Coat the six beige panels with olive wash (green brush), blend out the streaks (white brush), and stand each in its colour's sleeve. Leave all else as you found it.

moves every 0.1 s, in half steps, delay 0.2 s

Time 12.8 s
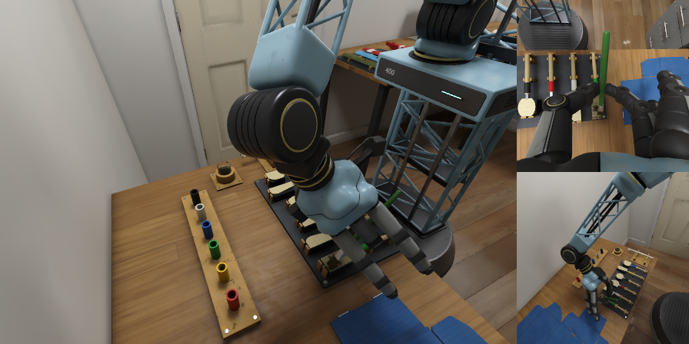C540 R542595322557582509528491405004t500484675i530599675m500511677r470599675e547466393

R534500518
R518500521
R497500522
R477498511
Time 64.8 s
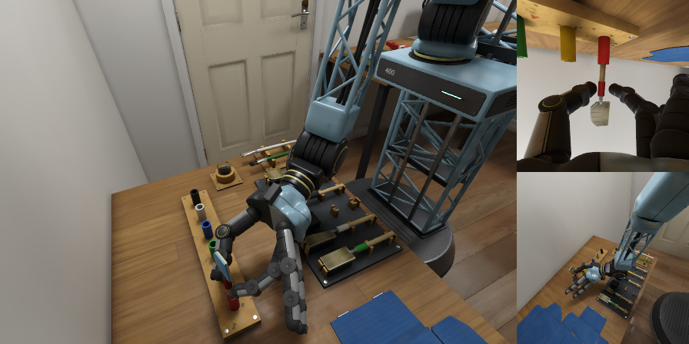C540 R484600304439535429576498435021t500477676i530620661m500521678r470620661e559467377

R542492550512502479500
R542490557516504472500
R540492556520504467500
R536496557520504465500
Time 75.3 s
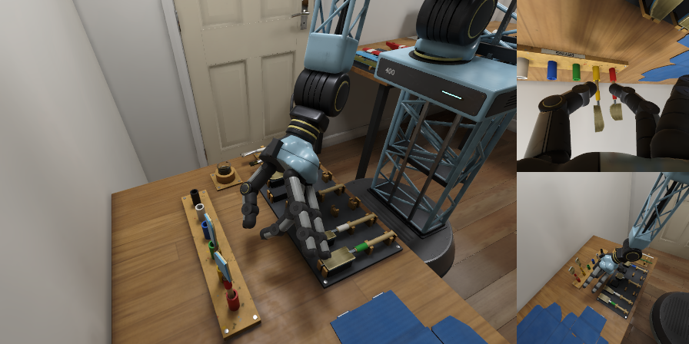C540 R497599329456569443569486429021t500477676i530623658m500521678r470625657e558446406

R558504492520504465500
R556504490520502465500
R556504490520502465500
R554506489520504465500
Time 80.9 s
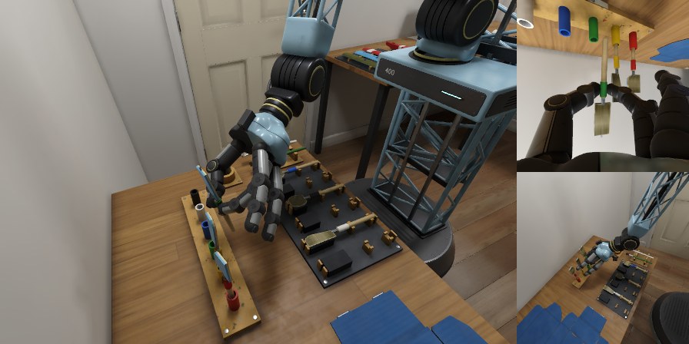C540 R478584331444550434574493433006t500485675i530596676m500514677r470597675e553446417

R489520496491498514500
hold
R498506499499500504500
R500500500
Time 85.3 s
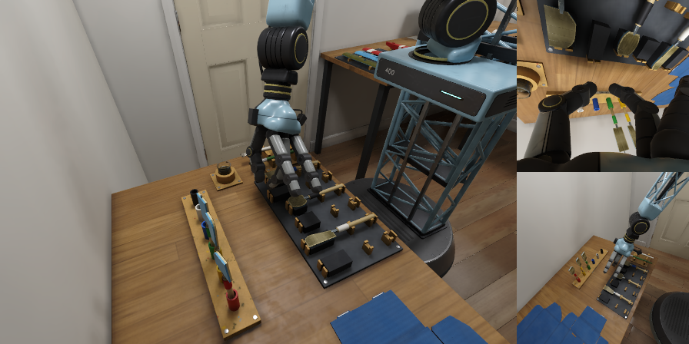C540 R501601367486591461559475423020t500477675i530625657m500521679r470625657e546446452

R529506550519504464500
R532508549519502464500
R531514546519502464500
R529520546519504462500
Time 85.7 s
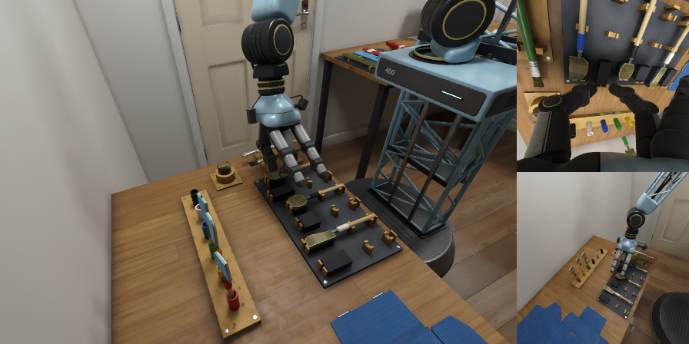C540 R508602377509596473550472418020t500477675i530625657m500521679r470625657e542450462

R526524541519504464500
R525528538517502468500
R521526530515502474500
R514518520510502482500
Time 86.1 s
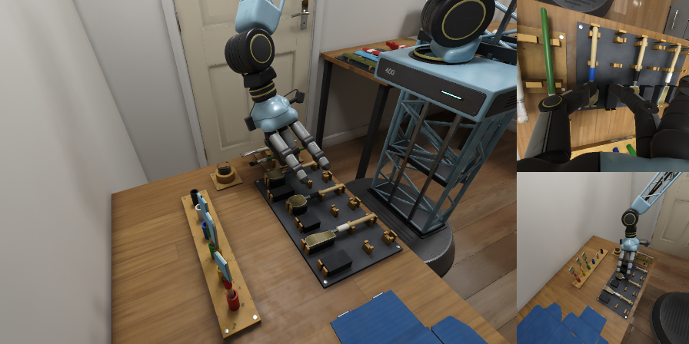C540 R515606387533593485541471413020t500477675i530625657m500521679r470625657e536458465

R507510511505500491500
hold
hold
hold
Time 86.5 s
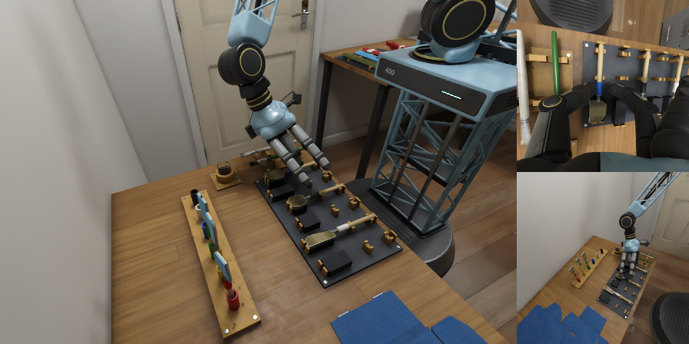C540 R518609391543590490538472412020t500477675i530625657m500521679r470625657e531463465

R499510497
R494522498t500500501m500497500
R494528498t500504501m500494500
R498524499m500494499
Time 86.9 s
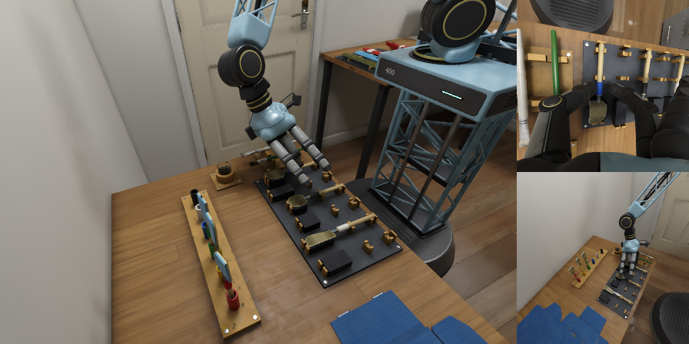C540 R518611391543590490538472412020t500477675i530625657m500521679r470625657e531464464

R500514500t500505500m500494500
Rt500506500m500494500
Rt500501500m500499500
Rt500509496i500497503m500486493r500497503
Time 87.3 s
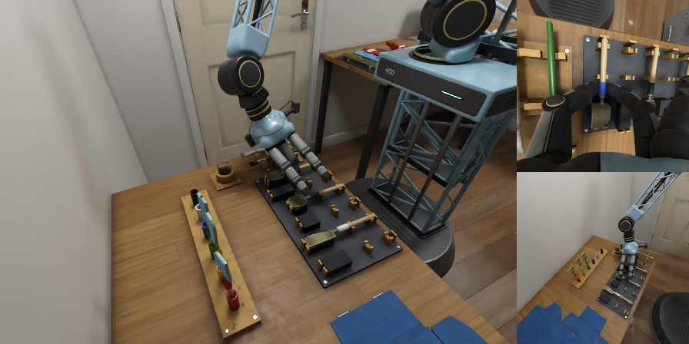C540 R517615390543590490538472412011t500481676i530625657m500515679r470625657e528468463

Rt500517492i500493506m500474486r500493506
Rt500523488i500493506m500465480r500493506
R500500500i500492506m500466481r500492506
Rt500522489i500492506r500492506
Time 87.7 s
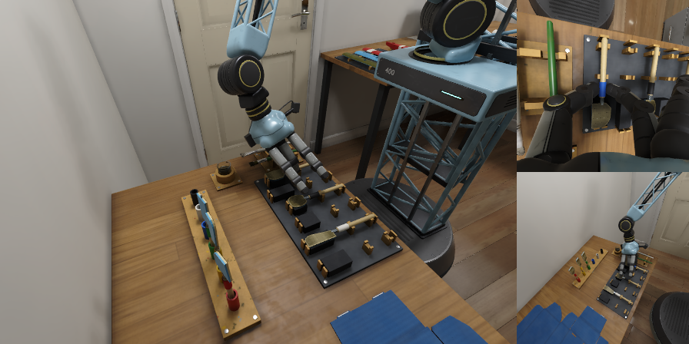C540 R517615390543590490538472412007t500483676i530620661m500513678r470621661e528468463

R500498500i500492506r500492506
R500484500i500492505r500492505
R497466497499500502500i500492505r500492505
R482454483494500511500i500493504r500492505
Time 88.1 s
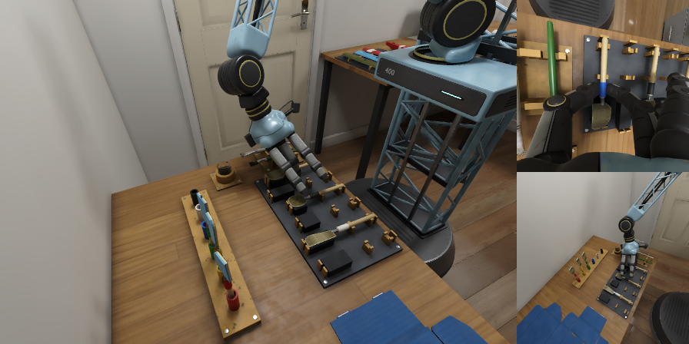C540 R517615390543590490538472412006t500484675i530611668m500513678r470611668e528467463

R466450469489498520500i500492504r500492505
R455452457484498528500
R452458454483498532500t500521490i500494503r500497501
R453462452480496533500i500494503
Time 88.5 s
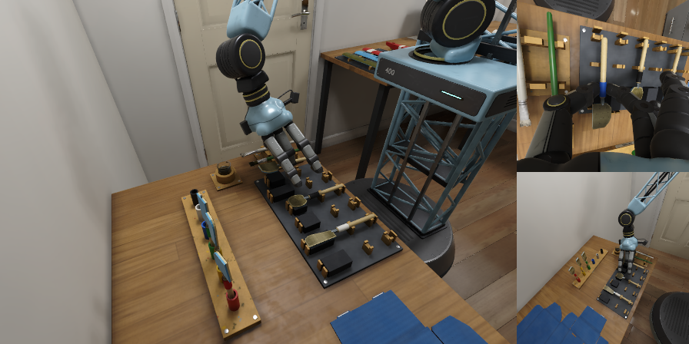C540 R512605386534593486541472413006t500484675i530601673m500513678r470601674e533461464

R453464452480496535500r500499500
R454466455480498535500r500497501
R457470454480498535500
R457472454480498535500m500465481r500496502
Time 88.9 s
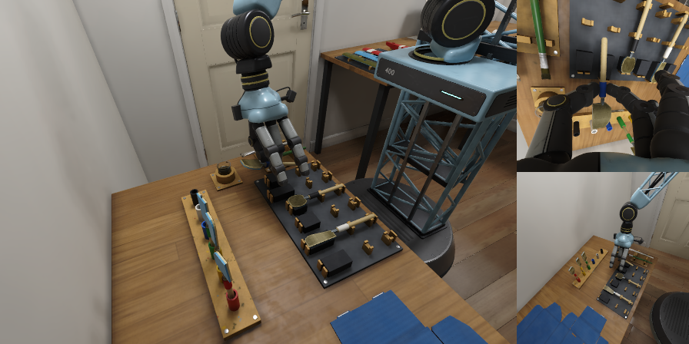C540 R501598376511596473550472418006t500484675i530595676m500513678r470599675e540453464

R460476455480496535500
R462476457481496536500
R462478457481498536500
R464482456480498535500
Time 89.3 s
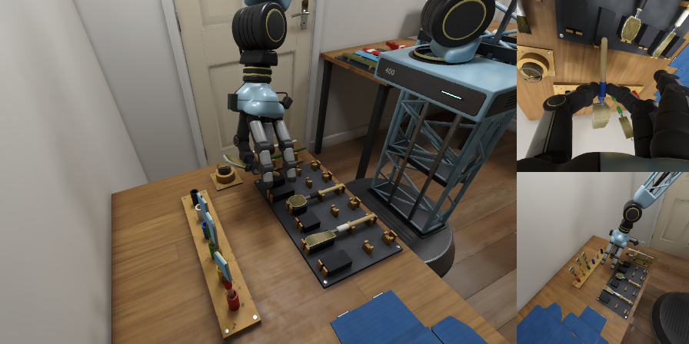C540 R492592366488591460559474423006t500484675i530595676m500513678r470595676e545448462

R466484457480496535500
R467484461480496535500
R467484459481498536500
R467488461481498536500
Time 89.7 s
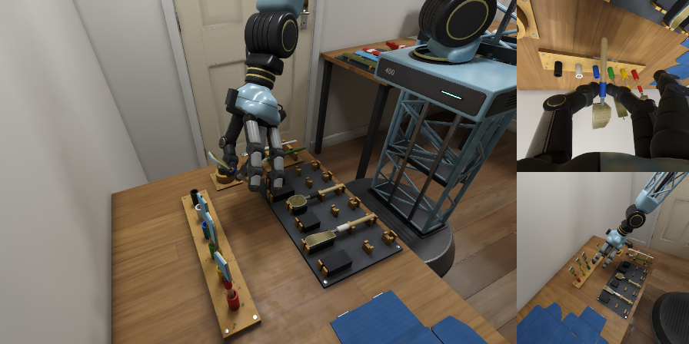C540 R483588356468579448566480428006t500484675i530595676m500513678r470594677e548444452

R465492461481498536500
R463496466480498535500
R464502469480498535500
R465508471482498534500
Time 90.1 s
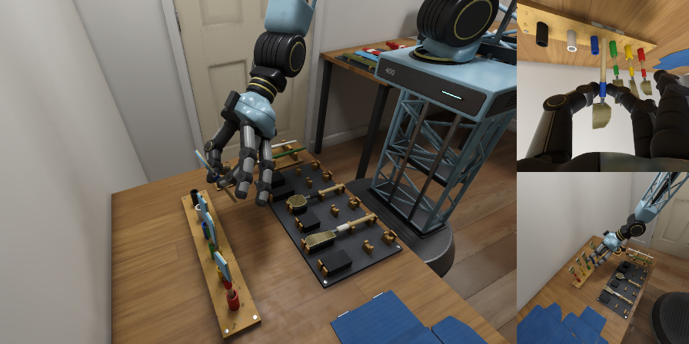C540 R476584348451561438572487432006t500484675i530595676m500513678r470594677e550444438

R468512476485498533500
R477518486488500523500
R489520496491500514500
R497512501496500507500
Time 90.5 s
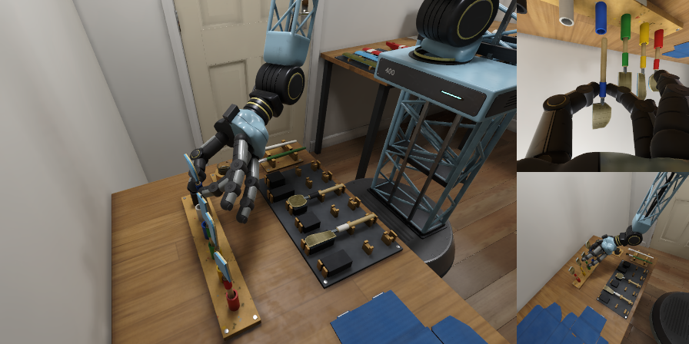C540 R468585342441541430575496434006t500484675i530595676m500513678r470594677e542452430

hold
R500500500499500502500
R500500500
hold
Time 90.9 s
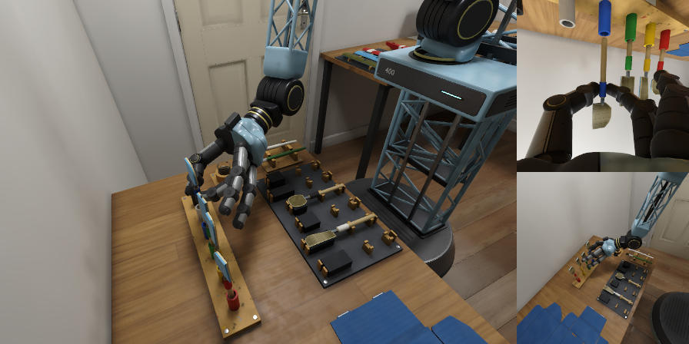C540 R467587342439536429575498434006t500484675i530595676m500513678r470594677e538457428

hold
R501506498
R499514497
R498522499e484520499
R499530502e479524499
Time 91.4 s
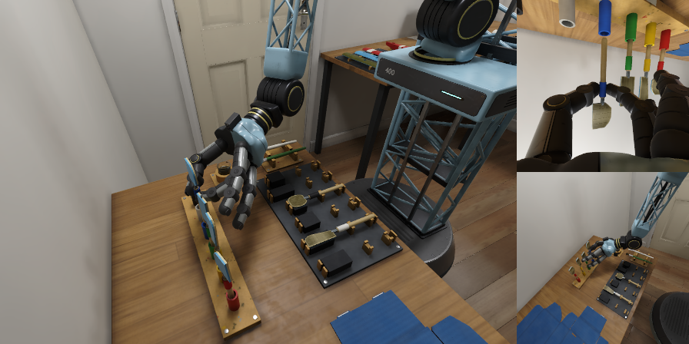C540 R467588342439536429575498434006t500484675i530595676m500513678r470594677e538458428

R499538502e477532494
R501542498t500516493m500473486e475536492
R501536498t500506498m500490496
R500526500t500499500m500500501
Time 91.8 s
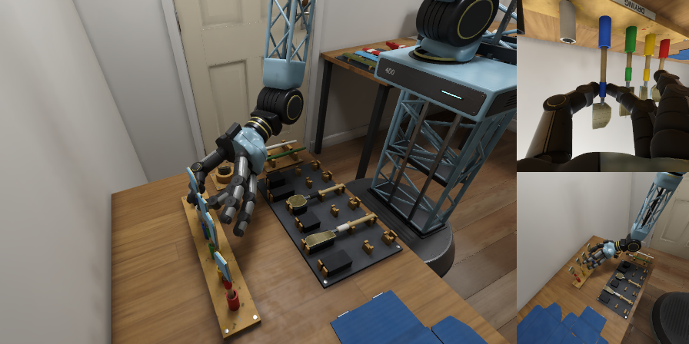C540 R467594342439536429575498434006t500484675i530595676m500513678r470594677e534463427

Rm500501500
hold
R499500502t500499500m500500499
Rt500497499m500502499
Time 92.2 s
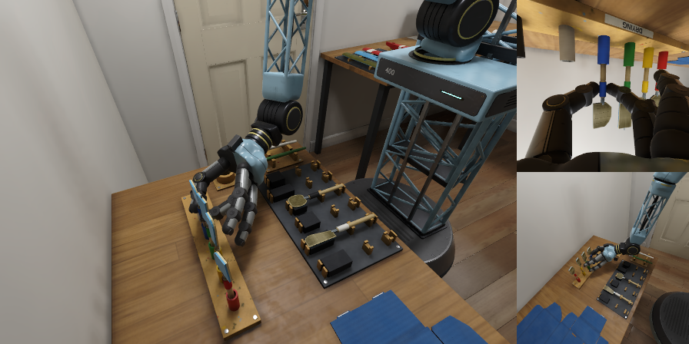C540 R467600341439536429575498434010t500482675i530595676m500515679r470594677e531467426

Rt500494500i500510495m500506500r500510495
Rt500493500i500517491m500506500r500517491
Rt500496500i500519489m500504500r500521487
Rt500499500i500515489r500519487
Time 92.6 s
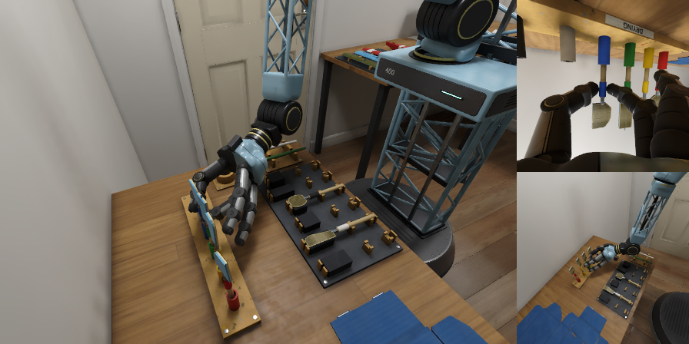C540 R467600342439536429575498434015t500480675i530597676m500518678r470596676e531467426

Ri500511491r500513490
Ri500510492r500508493
R502500501i500507494
R509500510i500504497r500505496
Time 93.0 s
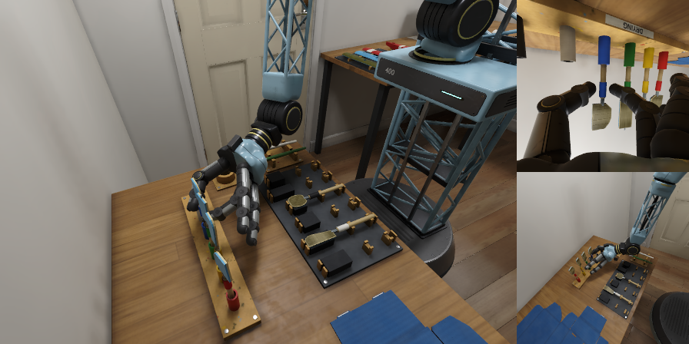C540 R467600342439536429575498434023t500476675i530617663m500521678r470621660e531467426

R520498522503500499500r500505496
R530496536507500492500m500498499
R538492545511502480500t500503499i500498502m500494498r500499501
R543492546514502471500t500501501i500499500m500500501r500501499
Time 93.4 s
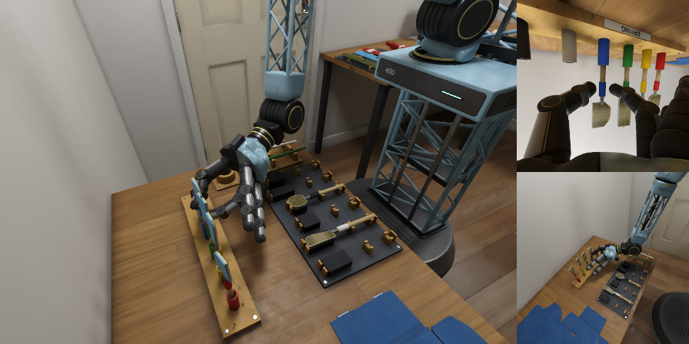C540 R469600344439536430575498434022t500476675i530625657m500521678r470624658e531466426

R546492539517502468500t500502500m500497500r500500499
R549494523520504467500t500499501i500502498m500503501r500501498e552440522
R556496504520504465500i500503497r500503497e549448512
R558500490521502463500i500503497r500503497
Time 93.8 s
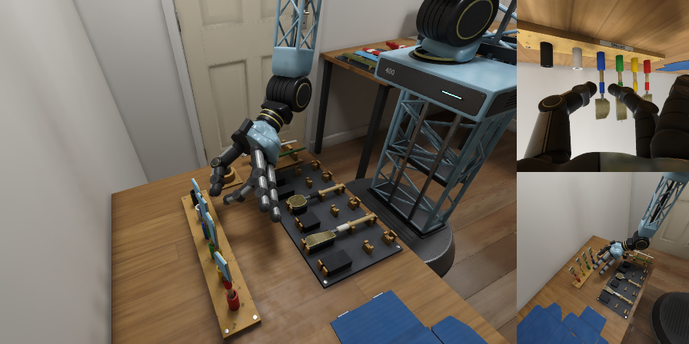C540 R478599353446553434573491433019t500477676i530621660m500519678r470623659e540455432

R560502480519502464500i500505496r500503497
R561504476519502464500i500503497r500503497
R563504477520502465500r500503497
R560502478520502465500i500505496r500503497
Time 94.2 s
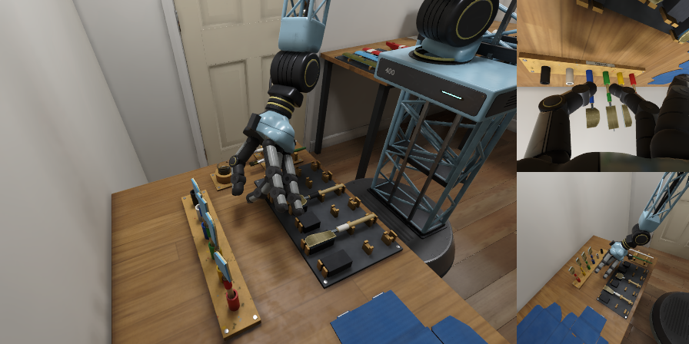C540 R490599352460573444568483429021t500477676i530620661m500521678r470620661e548446433

R561504476519504464500i500503497
R559504476519504464500r500503497
R559506476519502464500i500505496r500503497
R558506478519502464500i500505496
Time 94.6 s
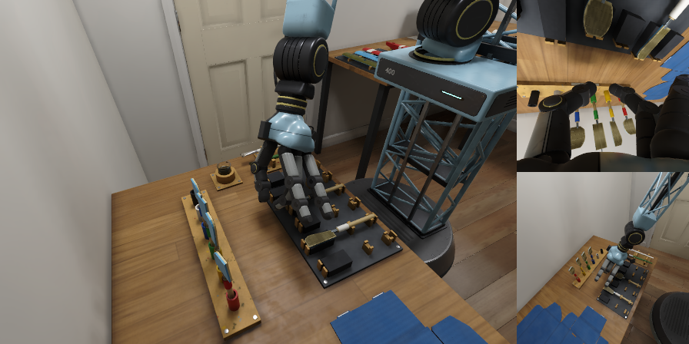C540 R504600348479587456561476425021t500477676i530621660m500521678r470618663e551444433

R558506478519502464500r500505496
R559506476519502464500i500503497r500506495
R559508476519502464500
R558514480519504464500r500505496
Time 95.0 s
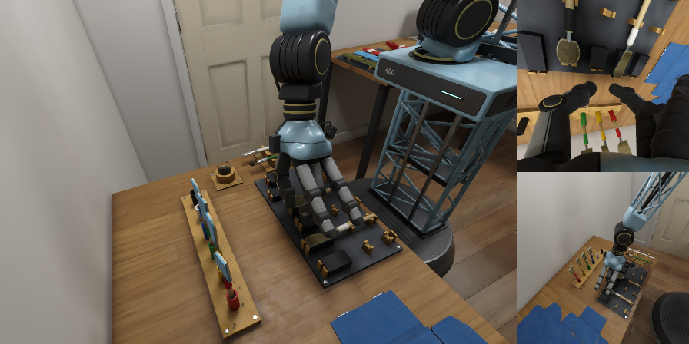C540 R517602344502595469553473420021t500477676i530623658m500521678r470616665e547447432

R556518483518504466500r500505496e470542464
R553524488518502466500r500505496
R547528493517502468500r500503497
R535526497513502475500
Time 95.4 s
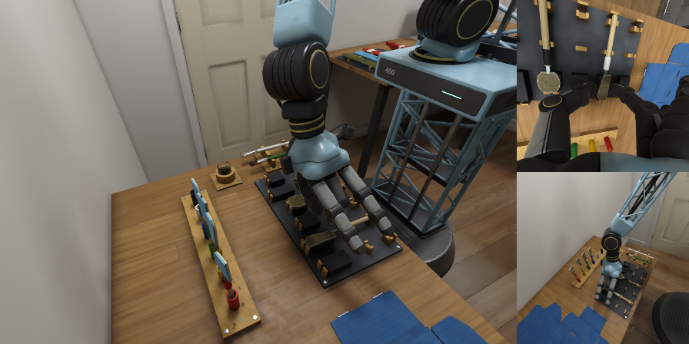C540 R530604340525595481544471415021t500477676i530625657m500521678r470622660e541455426

R524518498508502484500
R513508498
hold
hold
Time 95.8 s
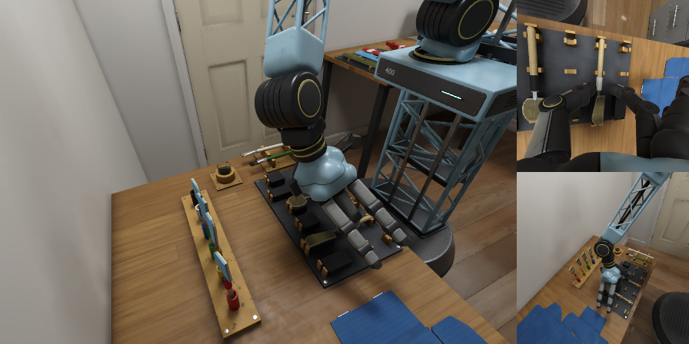C540 R538609339542590489538472412021t500477676i530625657m500521678r470624657e535463422

hold
R501512503
R502522505t500502500m500499500
R503528503501500498500t500505500m500495500
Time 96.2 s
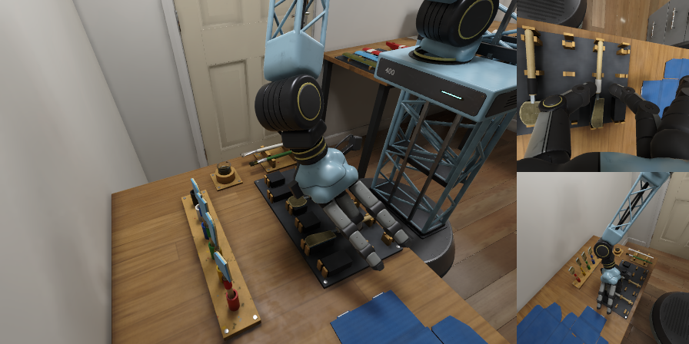C540 R539610339543590490537472412021t500477676i530625657m500521678r470625657e534464421

R501526503t500505500
R500518500t500505500m500495500
Rt500505500m500495500
Rt500505500m500495500
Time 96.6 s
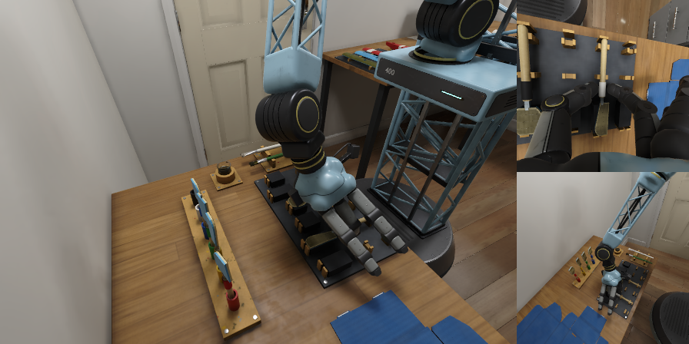C540 R540615339544589490537472411013t500481676i530625657m500517678r470625657e532467420

Rt500504499i500499501m500494498
Rt500512494i500494505m500481491r500494505
Rt500520490i500493506m500469483r500493506
Rt500522489i500492506m500466481r500492506
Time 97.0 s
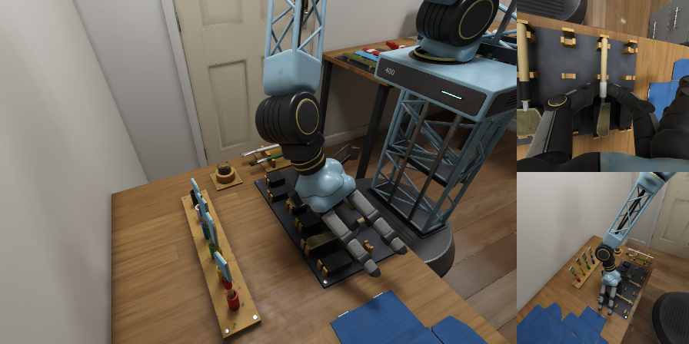C540 R539615339543589490537472411009t500483676i530624657m500515678r470624657e532468420

Rt500522489i500492506m500466481r500492506
R500496500i500492506r500492506
R497482501i500492505r500492505
R494466500499500504500t500521490i500492505r500492505
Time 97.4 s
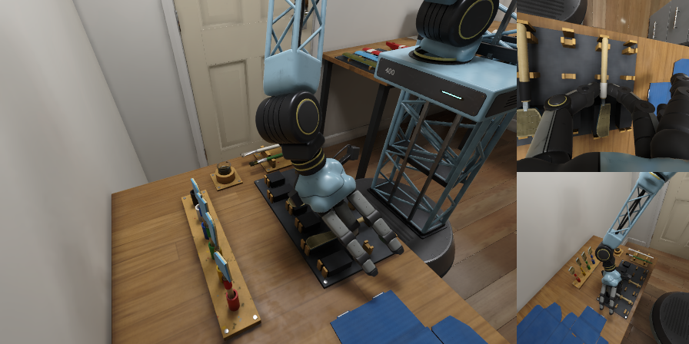C540 R540615339543589490537472411006t500485675i530615665m500514677r470615665e532468420

R474454502494498513500i500492505r500492505
R451448502488498521500i500492505r500492505
R434450507484498528500i500492505r500492505
R425456508483496532500i500493504r500493504
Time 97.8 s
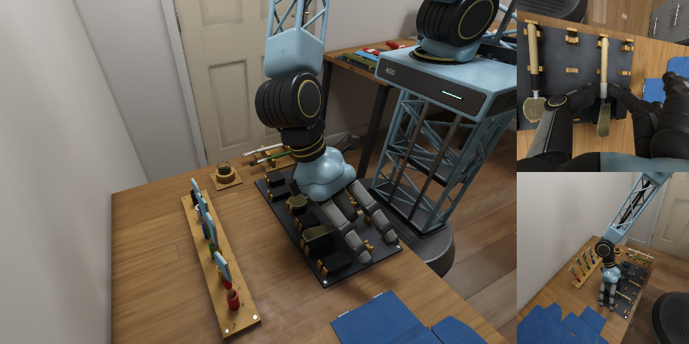C540 R536608339538592488539472413006t500485675i530605671m500514677r470605671e535463422

R425460510482496534500
R426462513482498534500
R429466516481498536500
R430470519481496536500
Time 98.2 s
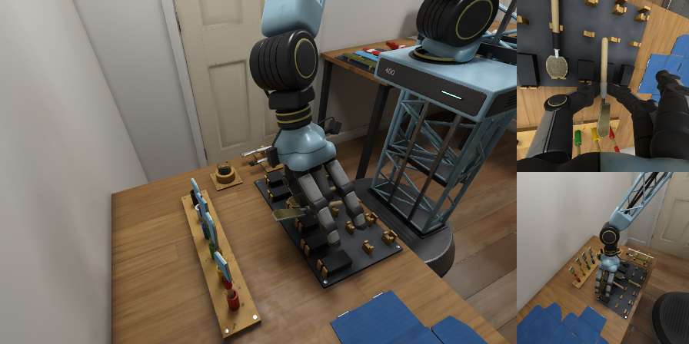C540 R520599341517596476548471417006t500485675i530597676m500514677r470597676e542452430

R432474521480496533500
R431474523480498533500
R435476524481498536500
R438478521481498536500
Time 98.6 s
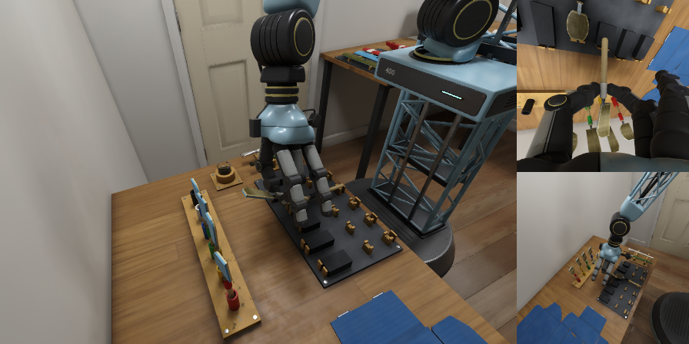C540 R504593345494593463557473422006t500485675i530597676m500514677r470597676e548445437

R437480523480496535500
R436482527480496535500
R438484527481498536500
R441486524481498536500
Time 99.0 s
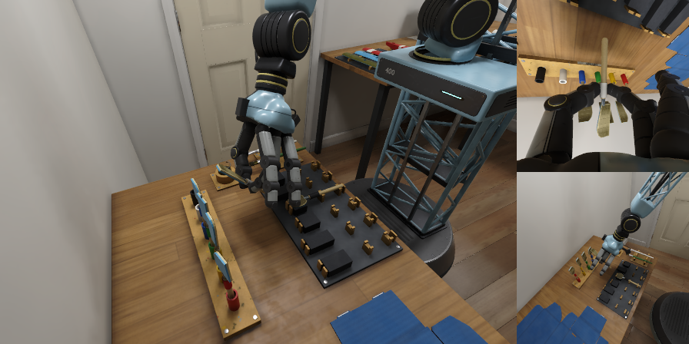C540 R490588349472582451565478427006t500485675i530597676m500514677r470597676e551442443

R441490524480498533500
R438492527480498535500e470526519
R440496520480498535500
R445500507481496536500
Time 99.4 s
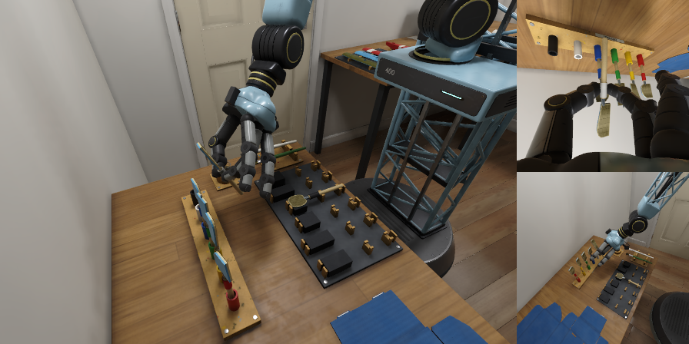C540 R476585355455566440571485431006t500485675i530597676m500514677r470597676e549443446

R449506495483498532500
R457512490484498528500
R472518490488498523500
R487518495490500516500
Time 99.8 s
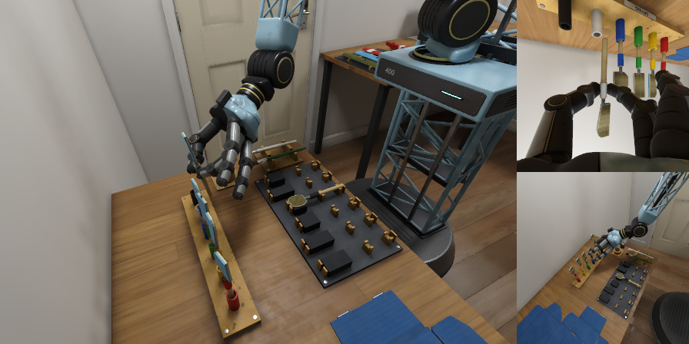C540 R465585355443545432574494434006t500485675i530597676m500514677r470597676e540452448

R498512499
hold
hold
R500500500
